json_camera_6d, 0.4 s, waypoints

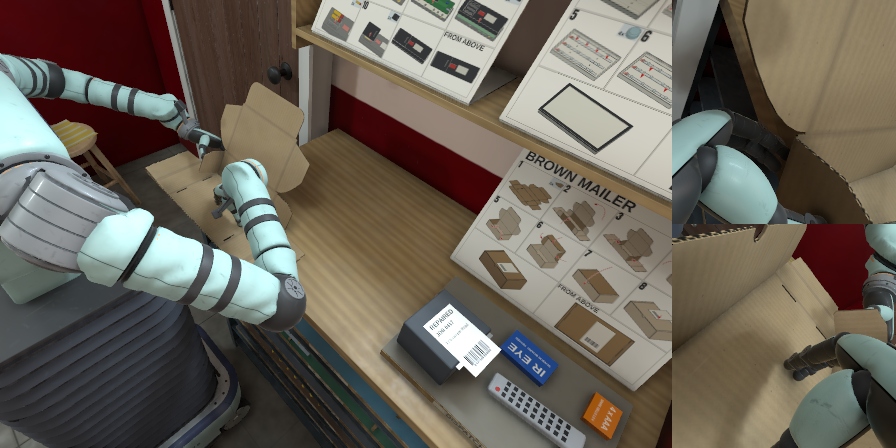R -268 -29 932, -4 64 77, -66 -59 46, 81, tips 13 -9 102, 18 89 104, 4 89 105. L -327 -173 1026, 35 86 -37, -76 3 -66, 50, tips 13 -7 104, 18 -70 106, 3 -70 106. Base. Camera 1536, 7 -69 -72
{"right": {"position": [-0.268, -0.029, 0.932], "rotation": [-0.748, 0.487, -0.450, -0.662, -0.592, 0.460], "gripper": 0.081, "thumb": [0.013, -0.009, 0.102], "index": [0.018, 0.089, 0.104], "middle": [0.004, 0.089, 0.105]}, "left": {"position": [-0.327, -0.173, 1.026], "rotation": [0.556, -0.503, -0.661, -0.755, 0.026, -0.655], "gripper": 0.050, "thumb": [0.013, -0.007, 0.104], "index": [0.018, -0.070, 0.106], "middle": [0.003, -0.070, 0.106]}, "base": [0.000, 0.000, 0.000]}

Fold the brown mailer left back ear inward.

{"right": {"position": [-0.268, -0.023, 0.936], "rotation": [-0.746, 0.487, -0.455, -0.665, -0.581, 0.469], "gripper": 0.070, "thumb": [0.014, -0.006, 0.102], "index": [0.018, 0.089, 0.104], "middle": [0.005, 0.082, 0.107]}, "left": {"position": [-0.311, -0.163, 1.023], "rotation": [0.580, -0.505, -0.639, -0.742, -0.003, -0.671], "gripper": 0.024, "thumb": [0.012, -0.015, 0.105], "index": [0.018, -0.054, 0.106], "middle": [0.003, -0.054, 0.106]}, "base": [0.000, 0.000, 0.000]}
